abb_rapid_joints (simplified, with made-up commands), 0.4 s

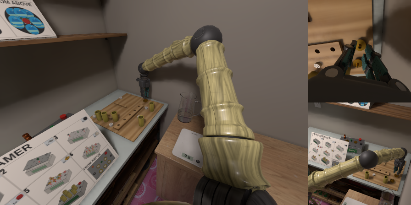R joints 134 36 16 80 -42 -62 7, 835 -495 82, 0 0 -100, 0 -100 0, 26. Torso joints 535. Base. Camera 121 -54 572, 66 -50 -56, -60 -80 0
MoveAbsJ [133.6,36.5,15.6,79.7,-41.9,-61.6,6.8], v10, fine, tool0;
g_MoveTo 26.0;
Set_torso [535.5];
Set_base [0.0,0.0,0.0];

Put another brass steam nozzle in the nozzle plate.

MoveAbsJ [132.9,36.4,15.4,79.8,-42.0,-60.6,6.9], v20, fine, tool0;
